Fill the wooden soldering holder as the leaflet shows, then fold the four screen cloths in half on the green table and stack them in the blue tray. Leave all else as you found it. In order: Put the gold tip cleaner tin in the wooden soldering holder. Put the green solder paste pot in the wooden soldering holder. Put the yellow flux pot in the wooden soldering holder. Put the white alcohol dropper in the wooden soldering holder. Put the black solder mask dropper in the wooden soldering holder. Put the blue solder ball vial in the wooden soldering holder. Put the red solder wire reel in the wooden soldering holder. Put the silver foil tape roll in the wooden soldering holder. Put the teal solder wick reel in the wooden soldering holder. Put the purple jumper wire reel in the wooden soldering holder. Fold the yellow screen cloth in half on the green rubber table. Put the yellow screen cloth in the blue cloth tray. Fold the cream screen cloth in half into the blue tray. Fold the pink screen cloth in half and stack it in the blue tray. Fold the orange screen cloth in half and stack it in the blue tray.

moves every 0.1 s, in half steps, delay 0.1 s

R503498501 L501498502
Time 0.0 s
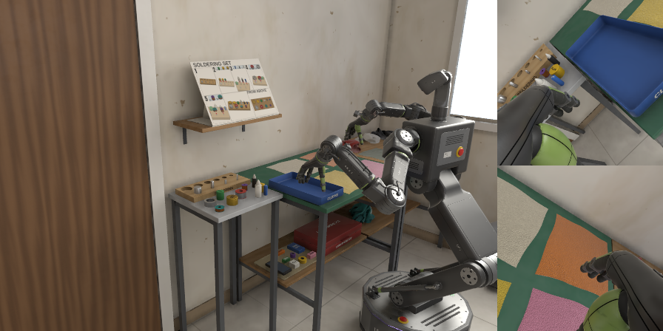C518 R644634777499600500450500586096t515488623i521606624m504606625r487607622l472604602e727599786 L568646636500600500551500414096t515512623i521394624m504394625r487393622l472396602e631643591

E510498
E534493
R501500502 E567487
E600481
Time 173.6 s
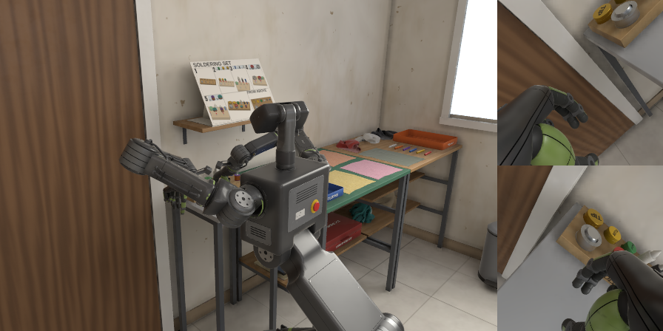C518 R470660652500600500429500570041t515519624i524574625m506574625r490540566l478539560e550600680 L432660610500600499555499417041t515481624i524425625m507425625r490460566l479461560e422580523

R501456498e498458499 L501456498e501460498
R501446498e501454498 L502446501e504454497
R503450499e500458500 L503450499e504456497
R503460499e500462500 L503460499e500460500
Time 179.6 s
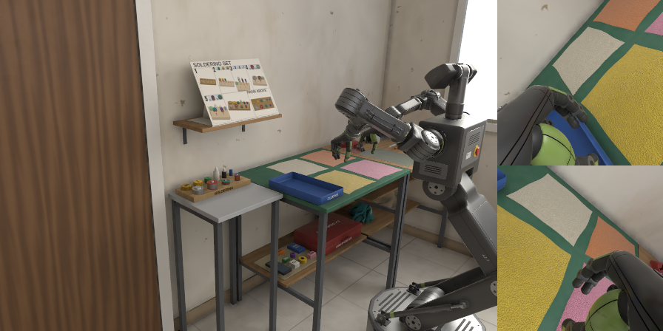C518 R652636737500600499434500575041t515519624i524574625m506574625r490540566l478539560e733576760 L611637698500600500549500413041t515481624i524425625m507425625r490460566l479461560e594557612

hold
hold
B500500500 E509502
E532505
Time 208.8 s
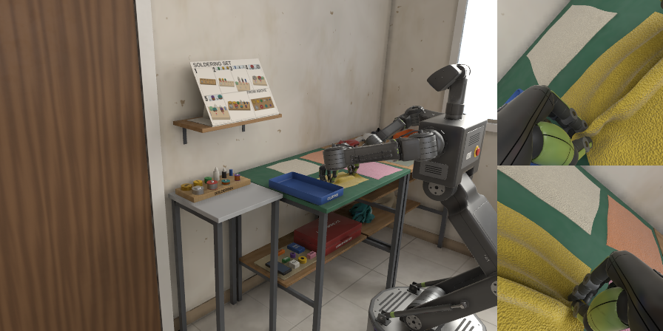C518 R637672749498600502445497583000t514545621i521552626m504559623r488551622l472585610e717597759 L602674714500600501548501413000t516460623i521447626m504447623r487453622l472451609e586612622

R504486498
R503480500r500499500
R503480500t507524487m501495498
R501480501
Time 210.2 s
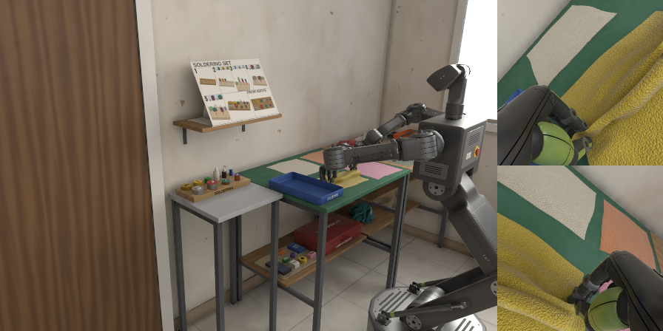C518 R637665749499600501445499583000t511548620i522549625m504560623r488550622l472584610e718594760 L602674715500600501548501413000t516460623i522447626m504447623r487453622l472451609e586613622

hold
L500498497
Rt507518491i497483492m500498499r499503501l500501500 L500500497t502473487i497521491m501500500r500496501l499497501
Rt504492504i500509502m500515504r498521504l500508498 L503506497496500499500t499499501i500495501m500482505r498481504l495479503
Rt503457507i501536504m500531505r498543503l500517494 L504508496t498533504i500467503m500460505r496453503l497457498
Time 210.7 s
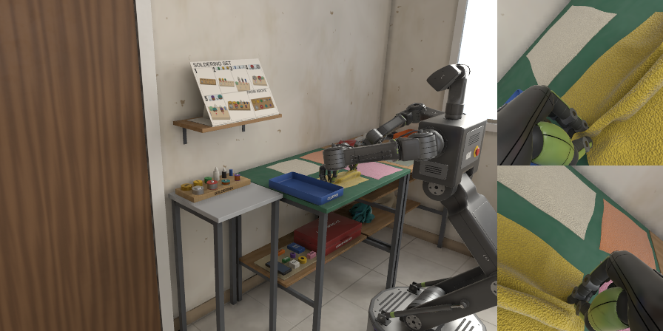C518 R637665749499600501445498583000t511548620i522550626m504562624r487552623l472585610e719594760 L602674714500600501548501413000t517460623i522447626m504445623r487450623l471448610e586612622

Rt505443504i500552499m500536502r500547499l499513495 Lt499548501i500453500m500457502r498449499l502457494
Rt503451497i498539497r501528497l500508497 Lt500552495i499450497m500461499r501465496l503474493
Rt501476495i498523495m500517497r502514497l501504498 L499514501t501539490i498458492m500469495r504485496l503487494
Rr501508498 Lt501525490i498465487m500478494r503494498l502492496
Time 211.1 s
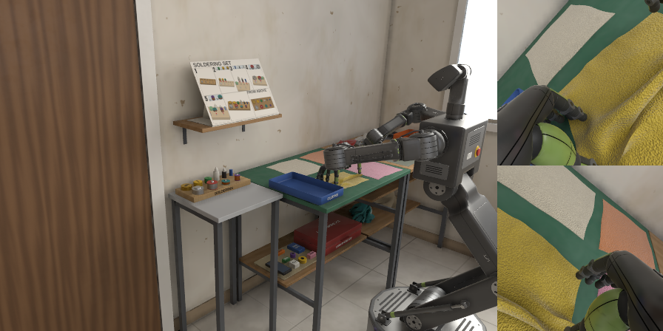C518 R638665749499600501445498583096t515490624i521602625m504601627r487601623l472602604e718594760 L603674714500600500548500412096t515515622i521397625m504400626r486396623l471403606e586613622

Ri500504499l500503498 Li500486494m500479495l501493497
Rr500503499 Lt500495502i501503501r500499499l500495497
Lt499487506i501511505m500495499
Rl500499501 Lt499487506i501509504m500500501
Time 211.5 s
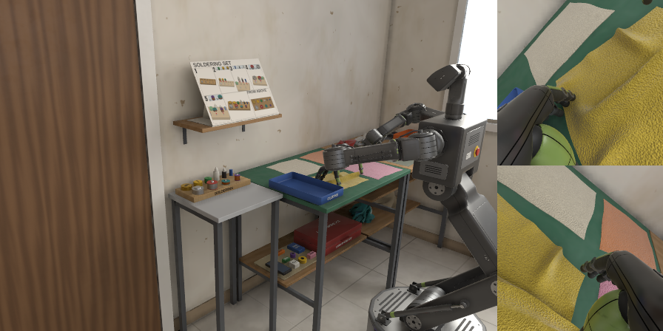C518 R637665749499600501445499583096t515488623i521606624m504606626r487607622l472604602e718594760 L602676714500600500548500413096t516522619i521388621m504382621r487393622l472396602e586613622

Li501506503m500503502
Rl500500501 Lt500493502i500506502m500509503
Lt500494502i500506502m500511503
Lt500494502i500505502m500511503
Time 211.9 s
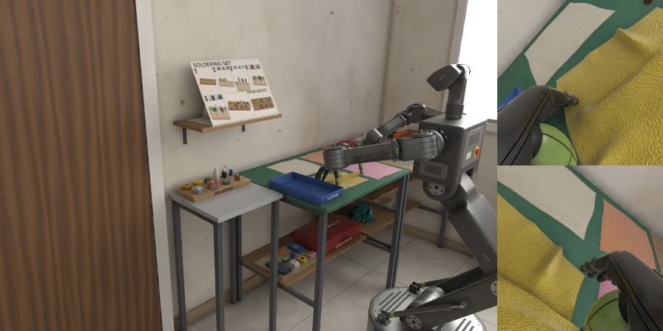C518 R637665749499600501445498583096t515488623i521606624m504606626r487607622l472603603e718594760 L602675714500600500548500413096t515514622i521393624m504386623r487393621l472396602e586613622

Lm500510502
Lm500510502
Li501501500
Lm500509501
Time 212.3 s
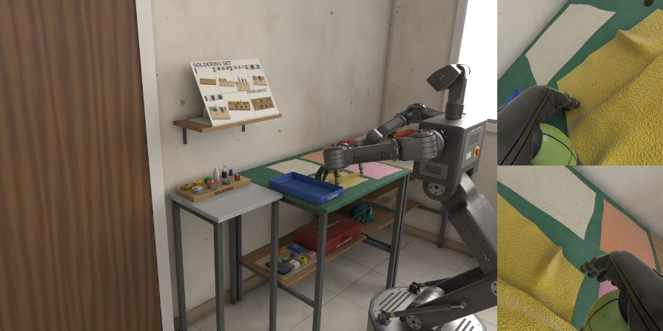C518 R637665749499600501445498583096t515488623i521606624m504606626r487607622l472603603e718594760 L602675715500600500548500412096t515512623i521397625m504391625r487393621l472396602e586613622

Li501500500m500510501
Li501498499
Li501497499
Li500497499
Li500496499m500506502
Li500496499
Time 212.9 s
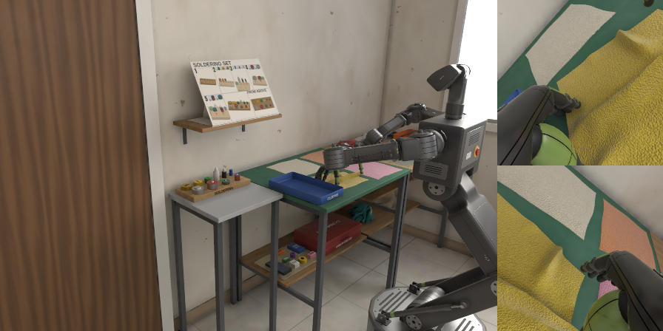C518 R637665749499600501445498583096t515488623i521606624m504606626r487607622l472603603e718594760 L602675714500600500548500413096t515512623i521397625m504394625r487393621l472396602e586613622

hold
hold
Lt500498501i500499500m500506501
Li500499500m500505501
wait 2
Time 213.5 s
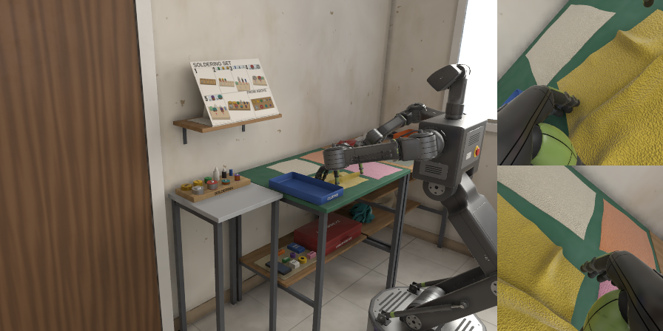C518 R637665749499600501445498583096t515488623i521606624m504606626r487607622l472603603e718594760 L602675714500600500548501412096t515511623i521395624m504394625r487393621l472396602e586613622

hold
Lt501499500
hold
hold
Lt500499500m501504501
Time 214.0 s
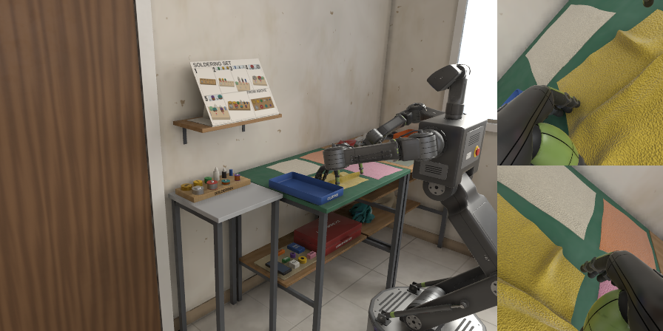C518 R637665749499600501445498583096t515488623i521606624m504606626r487607622l472603603e718594760 L602675715500600500548501412096t516512623i521395625m504394625r487393621l472396602e586613622

hold
hold
Lt500498501m500504501
hold
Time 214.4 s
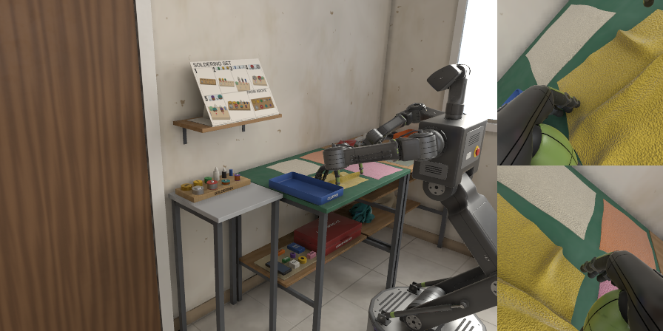C518 R637665749499600501445498583096t515488623i521606624m504606626r487607622l472603603e718594760 L602675714500600501548501413096t515512623i521395625m504394625r487393621l472396602e586613622

Lt500497501
hold
hold
Lm500504501
hold
Lt500497501
Lm500503501
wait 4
Lt500497500
hold
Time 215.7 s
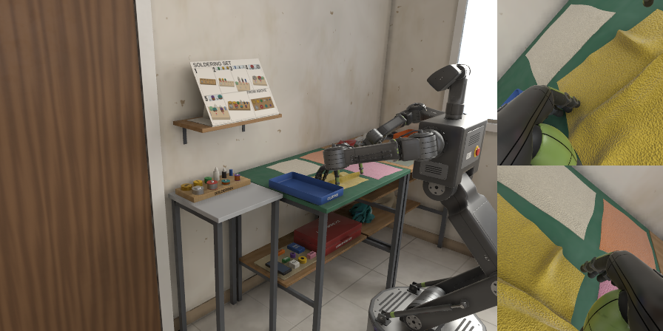C518 R637665749499600501445498583096t515488623i521606624m504606626r487607622l472603603e718594760 L602675714500600500548500412096t515511623i521395625m504394625r487393621l472396602e586613622

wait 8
Lm500503500
hold
hold
hold
hold
hold
hold
Lm501504502
hold
hold
hold
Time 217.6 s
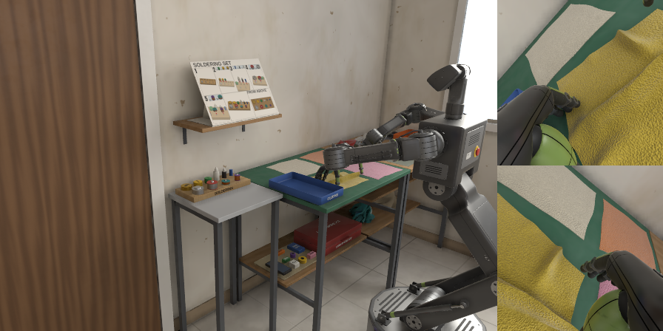C518 R637665749499600501445498583096t515488623i521606624m504606626r487607622l472603603e718594760 L602675714500600500548501413096t515509623i521395625m504394626r487393621l472396602e586613622

Lm500504501
hold
hold
hold
Lt501499500
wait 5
Lm500503500
hold
hold
Lt500499500
hold
hold
Lt500498501m500504502
hold
hold
Lt500499500
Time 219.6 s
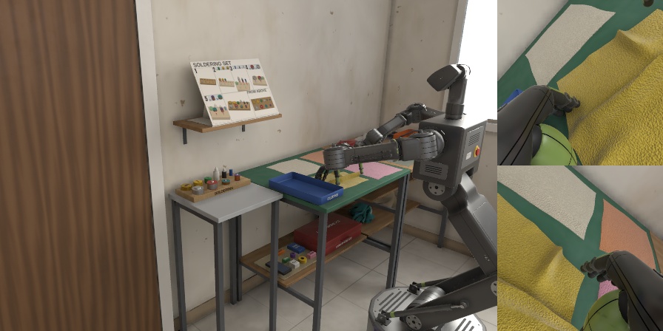C518 R637665749499600501445498583096t515488623i521606624m504606626r487607622l472603603e718594760 L602675714500600500548501412096t515509623i521395625m504394626r487393621l472396602e586613622

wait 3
Lt501499500
hold
Lm500503500
Lt500499501
Lt500498501
hold
Lt500499500
hold
hold
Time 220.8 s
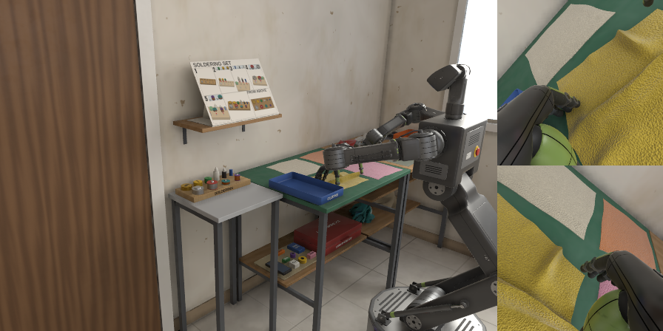C518 R637665749499600501445498583096t515488623i521606624m504606626r487607622l472603603e718594760 L602675714500600500548501412096t516509623i521395625m504394626r487393621l472396602e586613622

hold
Lm500504502
hold
hold
Lm501504501
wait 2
L503504497
R499498499499498499500 L501498499494502497500
R497498497494496494500 L500488503493506496500
R496498496490496493500 L496478510491508495500t500502500
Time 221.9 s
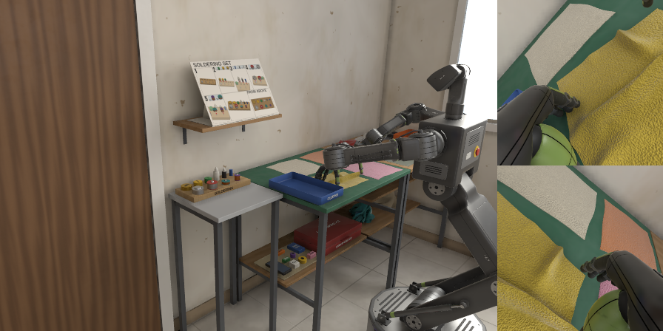C518 R637665749501600499444501583096t515488623i521606624m504606626r487607622l472603603e718593760 L602674715501600498547498412096t516508623i521395625m504395626r487393621l472396602e586612623

R494498494489496492500 L493470519490508496500t500504500m500501500
R494498494487496490500 L486476529490510496500m499497499
R496498496487494490500 L480484536490512496500t500502500
R496498496487494490500 L477490542490512496500
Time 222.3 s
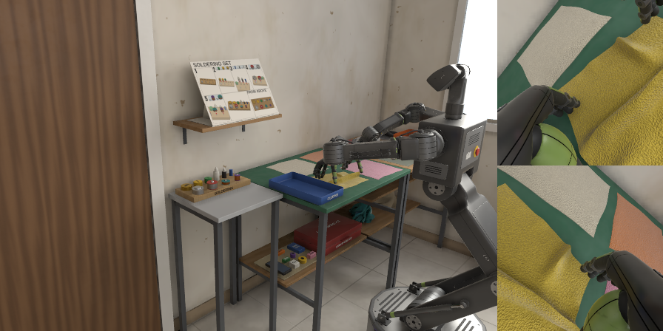C518 R636666748508599490441513580096t515488623i521606624m504606626r487607622l472603603e717593759 L599670720504599490540489409096t516512623i521395625m504395626r487393621l472396602e586608629

R496500496489496492500 L477492542493512496500
R496506496491496495500 L481500534494508497500
R498512496 L486506526496506499500
R501510496 L493510516
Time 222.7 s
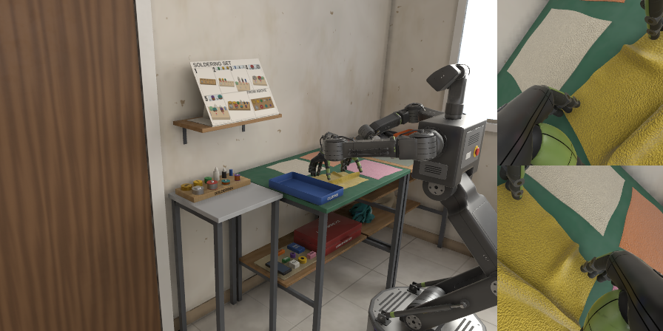C518 R635667747513598484440521577096t515488623i521606624m504606626r487607622l472603603e715594759 L595670728506599485533484407096t515513623i521395625m504394625r487393621l472396602e589608637

R503508497 L497510506
L500504500500500500500e503498511
R501500499
hold
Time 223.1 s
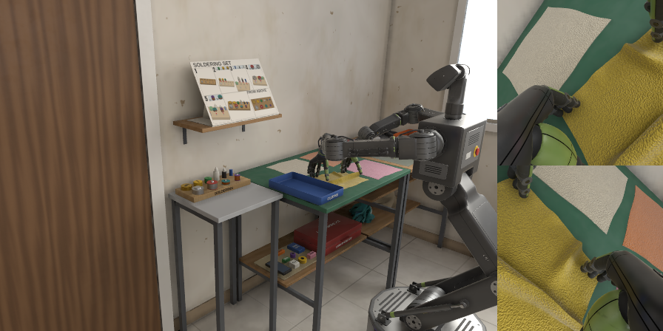C518 R635668746513598484440520577096t515488623i521606624m504606626r487607622l472603603e715594759 L594671729506599484532483407096t515513623i521395625m504394625r487393621l472396602e590607638

L501500499
hold
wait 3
R501500499
L501500499
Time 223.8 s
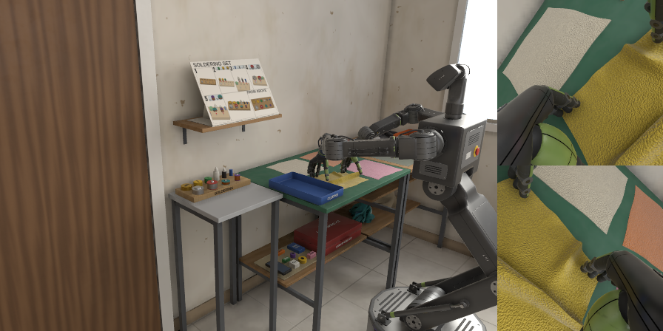C518 R635668747513598484440520577096t515488623i521606624m504606626r487607622l472603603e715594759 L594672729506599484533483407096t515513623i521395625m504394625r487393621l472396602e590608638

R501502499 L501502499
R501502499 L503502497
R503502497 L503502497
R501502499 L500504497
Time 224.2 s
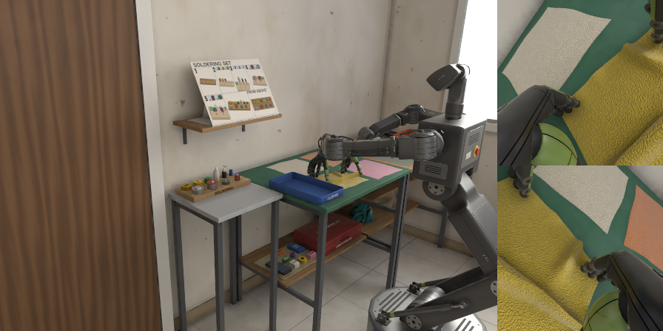C518 R635669747512598484440520577096t515488623i521606624m504606625r487607622l472603603e715595759 L594672729506599485533484407096t515513623i521395625m504394625r487393621l472396602e590608638

R496502504 L498504496500498500500
R490502510 L497502494499494499500m501499500
R483504514 L494502492497492500500
R479504519m500504499 L491502489497490500500
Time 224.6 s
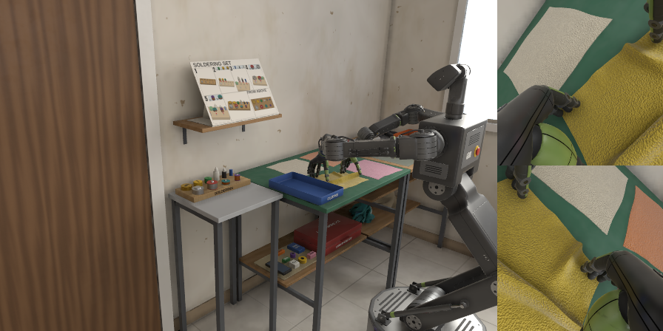C518 R634669748512598484440520577096t515488623i521606624m504602626r487607622l472603603e714595758 L594672729506599485535484408096t516512623i521395625m505393625r487393621l472396602e590608638

R478504520499500499500m500507499 L488504489500488500500m498501501
R478506520m500509499 L488504489500488500500
R478506520m501512499 L488502489497488500500m497502501
R478506523m501514498 L487502488497488500500
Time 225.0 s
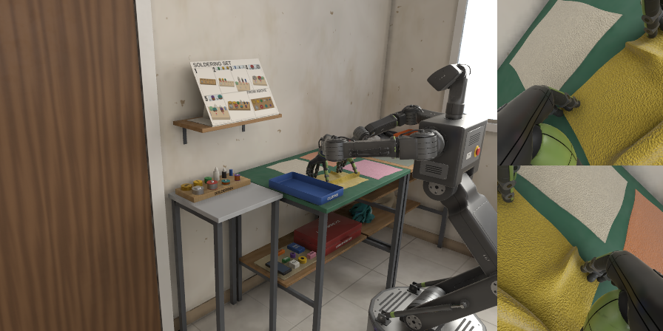C518 R629669752513598484440520577096t515488623i521606624m503598626r487607622l472603603e710596757 L592672727507599486541485410096t515512623i521395625m506392625r487393621l472396602e589608636

R476506525m501516498 L487504488497488500500m497503501
R478508523m501517498 L488504489497490500500m497503500
R482508516m501518498 L491504492497490500500
R489506512m502520497 L494504492
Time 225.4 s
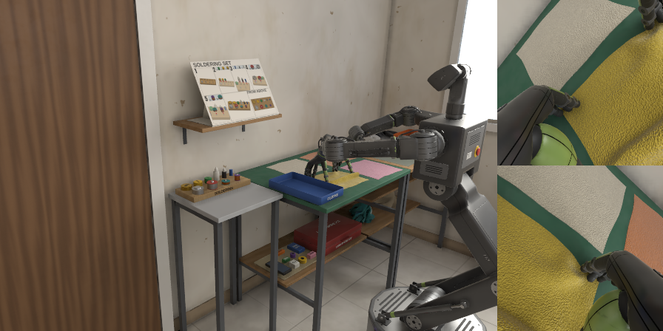C518 R624669757513598485440520578096t515488623i521606624m503599626r487607622l472603603e707597755 L590672725507599486548484414096t515512623i521395625m504393625r487393621l472396602e589608635

R493506507m502521497 L496502493499496499500
Rm502520496
Rm501519496
Rm501518496 L499502499m499502501
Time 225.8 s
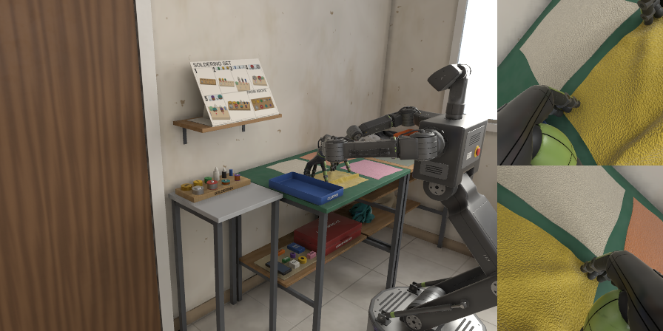C518 R623669758512598485440519578096t515488623i521606624m504606625r487607622l472603603e706597755 L590672725508599487549484414096t515513623i521395625m503393625r487393621l472396602e588608635

hold
Lm499502501
hold
hold
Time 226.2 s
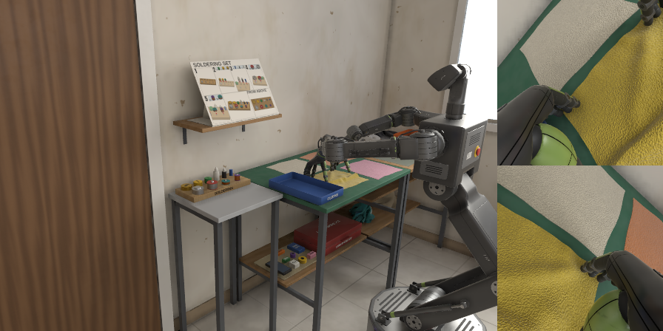C518 R623669758512598485440519578096t515488623i521606624m504608625r487607622l472603603e706597755 L590672725508599487550485415096t515513623i521395625m504394626r487393621l472396602e589608635

Rm501513497
hold
hold
Rm501512497
hold
Rm501512498
Rm501511498 Lm500501501
hold
hold
hold
Rm501510498 L500504497
hold
Lm499500500
Rm501509498
hold
hold
R503508500
Rm501509499
Rm501508499
hold
hold
hold
Rm500507499
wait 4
Rm500506499 Lm500500499
hold
hold
Lm499500501
hold
hold
hold
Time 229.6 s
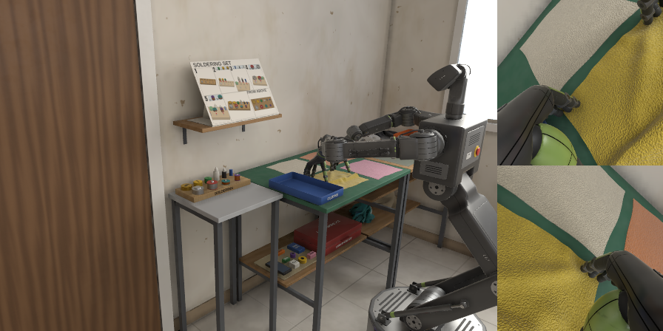C518 R623669758512598485440519578096t515488623i521606624m504607625r487607622l472603603e707597755 L590672725508599487550485415096t515513623i521395625m504394625r487393621l472396602e588608635

Rm501505500
hold
hold
Lm499500501
hold
hold
hold
Rm500505499
hold
hold
Rm500504500
hold
hold
Lm500499500
hold
Rm500504500
hold
hold
Lm499499500
hold
Rm500503500
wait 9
Rm500503501 Lm499499499
hold
Lm499499500
Rm500503500
hold
hold
hold
hold
Rm500503499
hold
hold
Lm499499501
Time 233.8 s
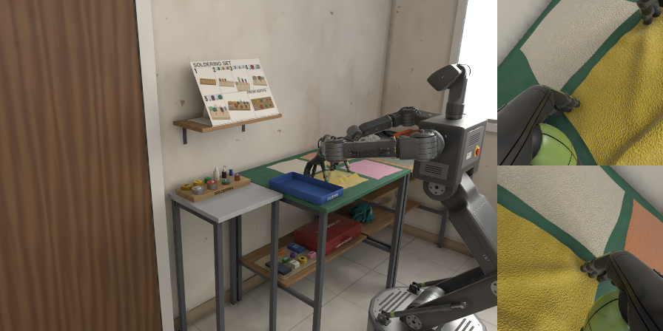C518 R623669758512598485440519577096t515488623i521606624m504607625r487607622l472603603e707597755 L590672725508599487550485415096t515513623i521395625m504394626r487393621l472396602e588608635

hold
hold
hold
hold
hold
Rm500502501
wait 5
Lm500499500
hold
hold
Lm499499499
hold
hold
hold
Lm499499501
hold
Rt500506502i500497501m500498500r500496500l500497502 Lt500497501i500503501m500505501r500504500l500502502
R506500497t500510502i500495502m500495500r500495500l500496502 L500496497t500495501i500505501r500506500l500503502
R507492496t500508501i500494501r500496500l500496502 L503488494m500505500r500506500
R518484487501500501500i500495500m500494500r500496500 L514480488501500501500t499493500m500505500r500506500l500504502
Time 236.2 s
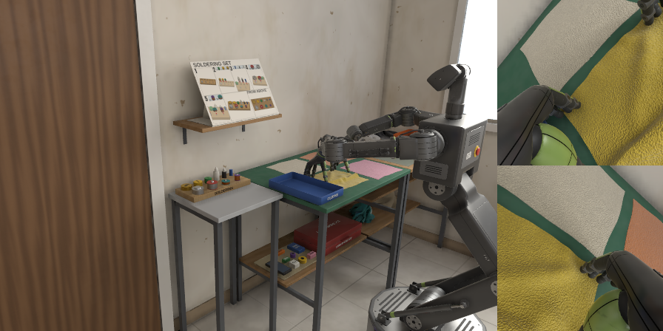C518 R623669758512598485440520577093t515495625i521602625m504605625r487603622l472599605e707597755 L590672725508599486550484415094t516508624i521401626m504397625r487398621l472398604e588608634

R532478478509502508500i500499499m500495500r500496500 L524476481509500505500t499495500m500505500l500504502
R549484472516502512500m500495500r500496500 L535482472516502510500m500505500
R557496466522502515500i500504498 L543492467521502512500t500496501i500493498m500501500r500501500l500502501
R559504468523504516500i500504498 L547502465521502512500t500490501i500498499m500502500l500501500
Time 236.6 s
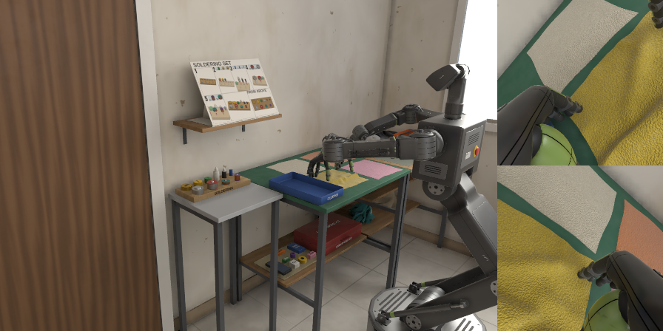C518 R632667753504600496440506580084t515497624i521595627m504597625r488598622l472598605e716594759 L596668720501600496550496413084t515502624i521404627m504403625r487403621l472403606e586608626

R557504466522504518500t500503501i500508498l500499501 L549504466521502512500t500501500i500497498m500501500
R549508469514502514500t500508501i500505499m500498500 L540508472517502508500e497516469
R535514475509500508500t500499500i500503498m500499500 L529514478510502504500l500499500
R522518483504500504500 L518516484t500502500
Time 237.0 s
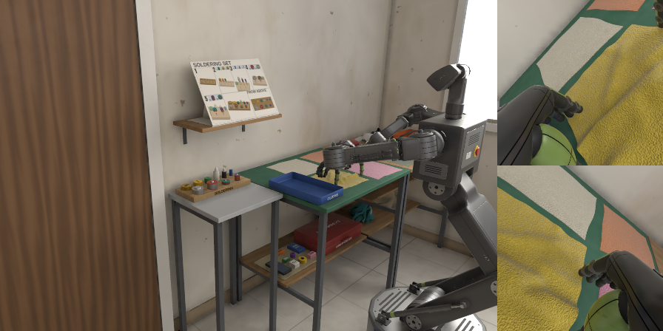C518 R641668748494600507441491580081t515502625i521600626m504596625r488597622l472596606e722596761 L604670714495600509549510413083t515502625i521405627m504404625r487403621l472403606e585612619

R513516490t500496499i500498499m500501500 L510512490501500501500
R507508496t500499500i500498500 L504506496
R503500497 Lt501493501i500495499m500502500
L501498499t501483501i500499500m500505500
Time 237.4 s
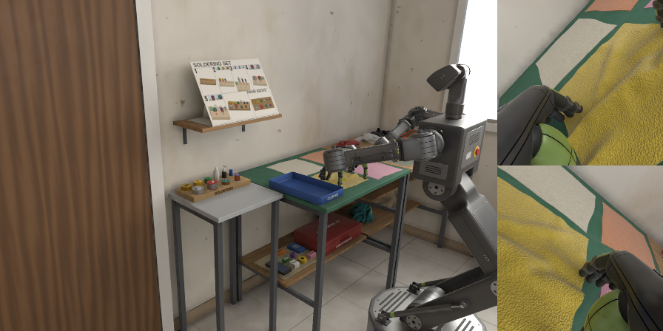C518 R643671746493599508442489580084t515498624i521597625m504596625r488597622l472596607e722598761 L605672713494599510548511413084t515503625i521405627m504404625r487403621l472402606e585614619

Lt501475500i500506501m500507500
Rt500499500 Lt500507499i500495499m500498500
R501500499 Li500497498
L500500500i500497498
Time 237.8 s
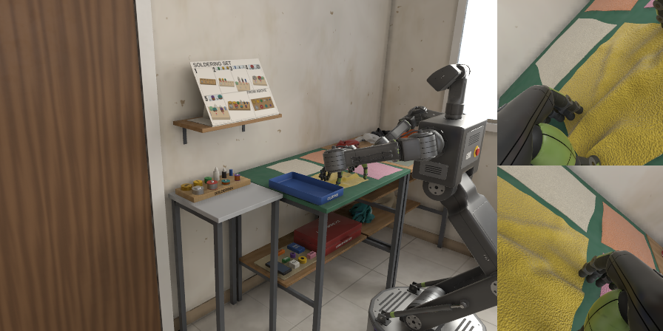C518 R643671746493599508442489580084t515497625i521597626m504596625r488597622l472596607e722598761 L605672713494599510548511413072t515492626i521402627m504407625r487403621l472402606e585614619

R501500499 L500502500i500498499
L501504499
R501502499 L501504499
hold
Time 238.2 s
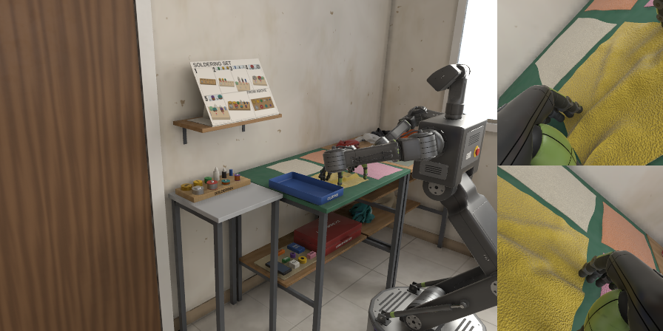C518 R643671746493599508441489580084t515498625i521597626m504596625r488597622l472596607e722598761 L605673713494599510548511413082t515502625i521405627m504404625r487403621l472402606e585614619

R504502496t500499499 L504504496t500499500i500493498m500501500r500502500l500502501
R508500494 L508504491t500491501i500496499m500503500
R513502490 L512504484t501484501i500501500m500505500
R514502488 L517504480t501504500i501496499m500498500r500498500l500499499
R515502484 L518504478t502509499i501499498
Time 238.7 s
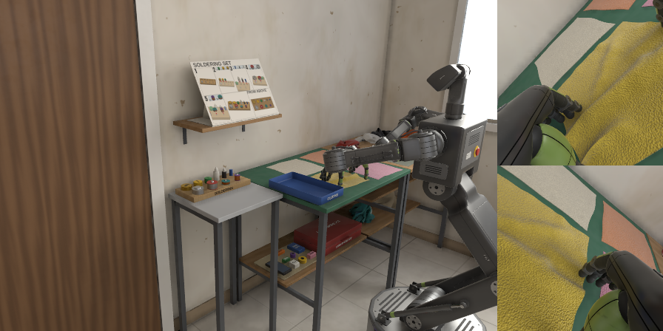C518 R645671745493599508441489580082t515500624i521597626m504596625r488597622l472596607e723598761 L607673711494599509548511413071t514493625i520406627m504408625r488405621l472404607e585614617

R515502484t499496500 L521506478t502515498
R515504487t499495500 L519506480t502514498i500501499m500499500
R514504488t499494500 L515506481t503514498
R510504493501500499500t499492499 Lt503513498
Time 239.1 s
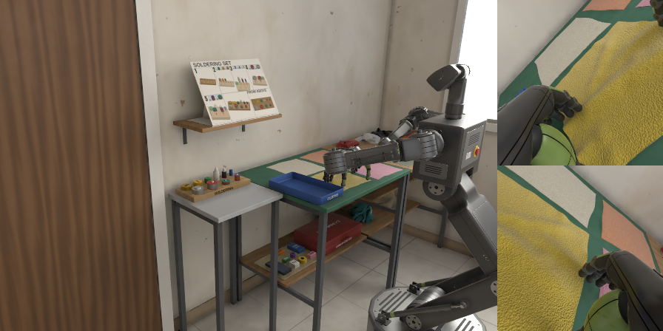C518 R647671742493599508442489580079t516502625i521597626m504596625r488597622l472596607e723599761 L610673708494599510548511413080t514499625i521404626m504404625r487403621l473406607e585615616

Rt499490498 Lt503512498
R504506496t498490498 Lt503511498
Rt498491498
Rt498491498 Lt502509498
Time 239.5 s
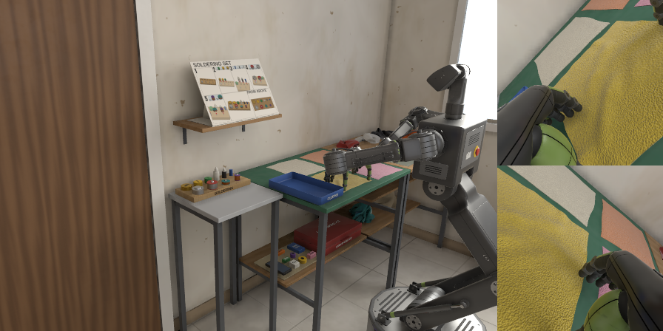C518 R647671742493599509442489581082t516499625i521597626m504596625r488597622l472596607e723599761 L610673707494599509548511413085t515504624i521404626m504404625r487403621l473406607e585615615

hold
R504504496 Lt501507498
Rt498493498 Lt501506498
Lt501505498
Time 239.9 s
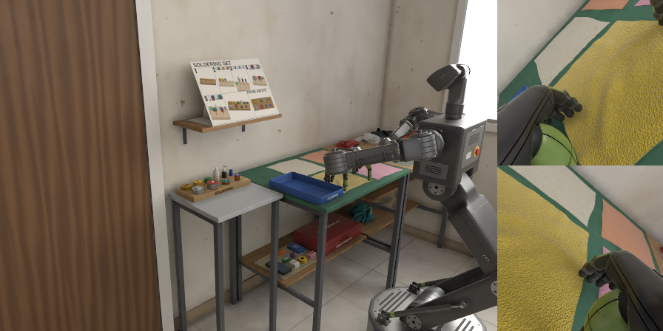C518 R647671742494599509442489581086t515496624i521597626m504596625r488597622l472596607e723599761 L610673707494599509548511413087t515505624i521404626m504404625r487403621l473406607e585615615

R503496497 L504498496
R500490500t499495499 L501492499t501504499
R487486510499502499500t500499500 L492488511499500499500t501502500
R474488519496502499500t501505502 L479488524496500496500t499496502
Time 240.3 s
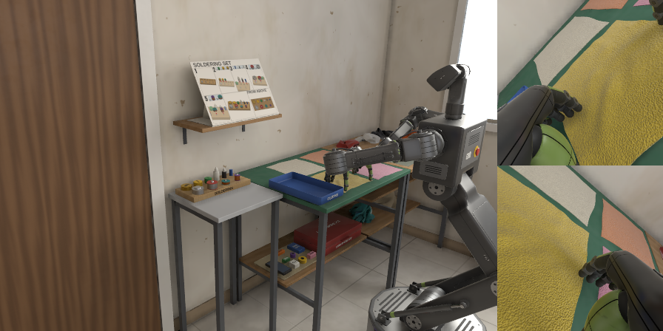C518 R647670742494599508442490581091t514491623i521597626m504596625r488597622l472596607e723598761 L610672707495599509548511413091t516509622i521404626m504404625r487403621l473406607e585615616

R462494525494502497500t501506502 L471494533493502496500t499494502
R458500529494504494500t501505501 L467500537490502496500
R460504528494504494500 L467502537491500495500
R465506525493502496500 L471506530494500494500e503490528
